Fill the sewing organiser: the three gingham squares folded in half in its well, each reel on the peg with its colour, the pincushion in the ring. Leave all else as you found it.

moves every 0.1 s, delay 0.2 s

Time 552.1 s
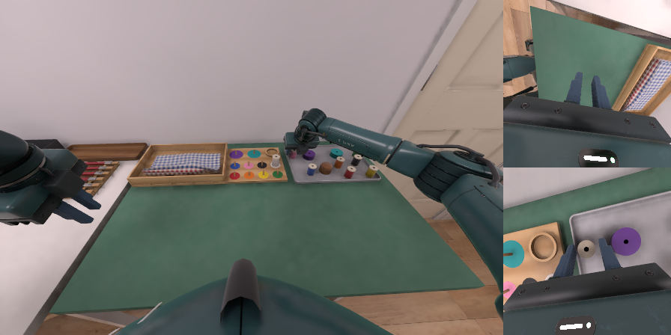C541 R541601391498586550600500504042e590552306 L417572300500599514496485599018e363535242

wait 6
R499500500500500500497
hold
R500500500500500500497
hold
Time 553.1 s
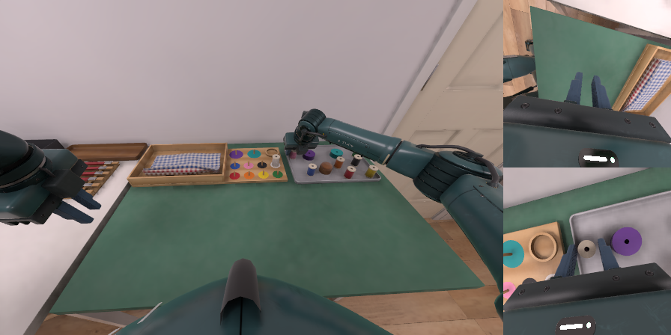C541 R541601391498586550600500504039e590552306 L417572300500599514496485599018e363535242

R500500500500500500497
hold
R500500500500500500497
hold
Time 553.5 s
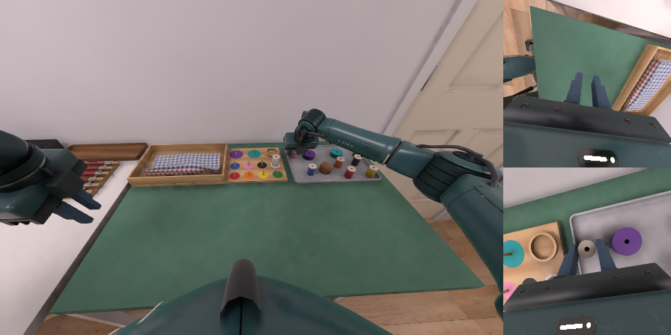C541 R541601391498586550600500504033e590552306 L417572300500599514496485599018e363535242

R500500500500500500497
hold
R500500500500500500497
hold
